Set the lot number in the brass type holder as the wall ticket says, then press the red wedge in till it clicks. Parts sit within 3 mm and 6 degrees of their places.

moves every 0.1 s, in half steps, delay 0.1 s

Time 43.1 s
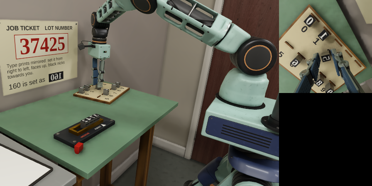C520 R459586510500600500433500575031e505489440

hold
R500502500500500500479
hold
R500500500
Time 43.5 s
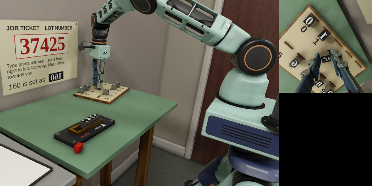C520 R459586510500600500433500575024e505489440

hold
hold
hold
hold
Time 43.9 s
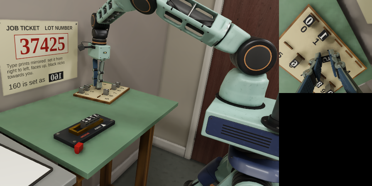C520 R459586510500600500433500575020e505489440

hold
R500490500
R500478500
R500460500
R501448498
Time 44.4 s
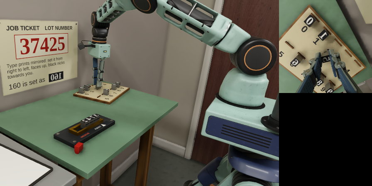C520 R459584510500600500433500575020e506488440

R501456490
R500472475500498500500e503484473
R501488439500494500500
R502496406501492498500
